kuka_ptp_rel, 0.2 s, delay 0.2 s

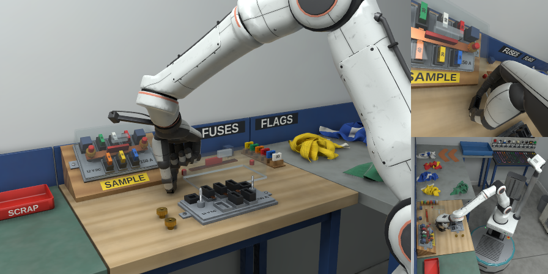R joints 33 23 98 -63 55 75, 532 -447 31, 0 -5 -100, -4 -100 5, 16, tips 22 41 176, 22 95 177, 9 62 101, -14 57 91, -30 56 82. Torso joints 402. Base. Camera 310 536 415, 12 -96 -26, -99 -12 -2

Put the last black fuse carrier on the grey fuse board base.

PTP_REL {A1 0.21, A2 -3.15, A3 1.30, A4 1.32, A5 0.02, A6 -3.43}
GRIP(1.2)
SET_middle({middle_x 0.0, middle_y 0.0, middle_z -2.4})
SET_ring({ring_x 0.1, ring_y 1.0, ring_z -2.3})
SET_little({little_x -0.3, little_y 0.6, little_z -1.7})
